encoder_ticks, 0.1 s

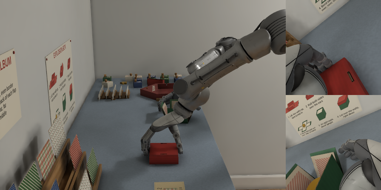R joints 52 61 -65 109 -155 21 -55, 624 -73 42, 12 87 -47, 99 -14 0, 104, tips 6 -34 119, 25 135 119, 6 135 120, -11 136 115. L joints 97 68 -125 82 -91 21 -138, 708 365 28, 0 0 -100, -100 2 0, 97, tips 9 8 133, 25 -103 136, 7 -108 135, -11 -109 131. Torso joints 629. Base. Camera 744 1726 591, 2 -97 -26, -100 -1 -3
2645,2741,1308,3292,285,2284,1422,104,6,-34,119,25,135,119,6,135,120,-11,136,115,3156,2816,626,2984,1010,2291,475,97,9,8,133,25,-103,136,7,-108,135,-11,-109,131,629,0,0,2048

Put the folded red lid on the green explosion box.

2646,2741,1306,3293,278,2286,1430,104,7,-22,127,25,124,128,6,124,129,-11,125,124,3156,2816,627,2984,1010,2292,474,94,8,12,132,25,-105,136,7,-104,135,-11,-105,132,629,0,0,2048
